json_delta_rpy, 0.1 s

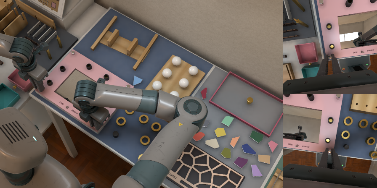R 385 53 824, 0 0 -100, -7 -100 0, 14. L 407 338 826, 0 1 -100, -7 -100 -1, 14. Base. Camera -43 -431 2226, 40 25 -88, 51 -86 -2

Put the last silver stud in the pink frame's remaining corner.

{"right": {"position": {"x": 0.4, "y": 0.0, "z": -0.6}, "grip": 0.05}, "left": {"grip": 0.05}}
